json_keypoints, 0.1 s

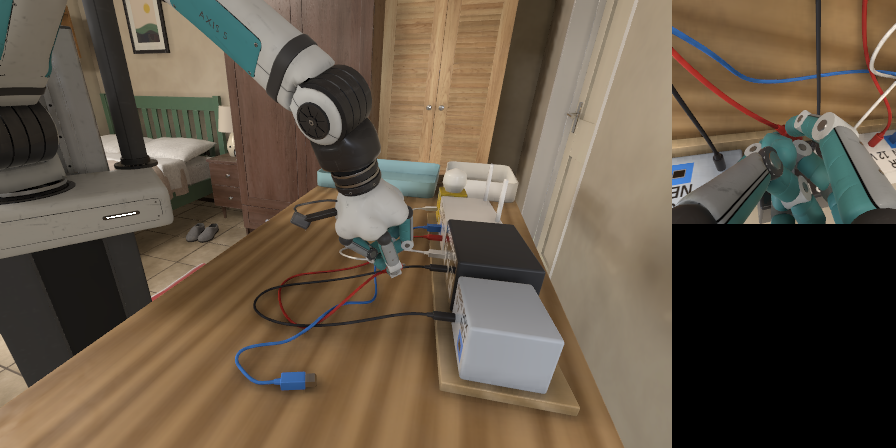R 527 452 907, 4 39 -92, 9 92 39, 24, tips 0 32 88, 13 -1 146, -3 -12 124, 9 -13 107, -8 0 143. Base. Camera 833 140 1162, -75 52 -40, 57 82 1
{"arm": {"points": [521.6, 405.6, 1017.5, 524.7, 431.5, 898.3, 528.7, 472.2, 915.5], "thumb": [0.0, 32.3, 88.3], "index": [12.8, -1.4, 146.5], "middle": [-3.1, -11.8, 123.8], "ring": [8.8, -13.4, 106.6], "little": [-7.7, 0.0, 143.3]}, "base": [0.0, 0.0, 0.000]}

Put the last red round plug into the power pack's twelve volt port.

{"arm": {"points": [522.9, 417.6, 1016.5, 528.5, 438.6, 895.8, 541.0, 484.6, 915.3], "thumb": [0.0, 28.1, 99.7], "index": [-1.2, -0.3, 138.5], "middle": [-12.8, -17.8, 108.2], "ring": [12.6, -17.0, 92.8], "little": [3.9, 0.0, 136.5]}}
